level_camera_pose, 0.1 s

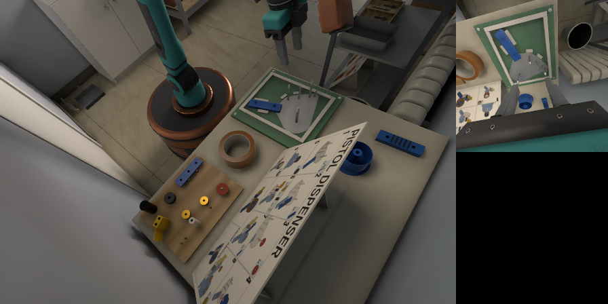R 90 407 495, 17 98 -13, 63 0 78, 54. Camera 605, -17 87 47, 98 19 0
R522602374517598487563500578054

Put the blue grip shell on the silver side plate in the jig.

R537606364525595480562500578047
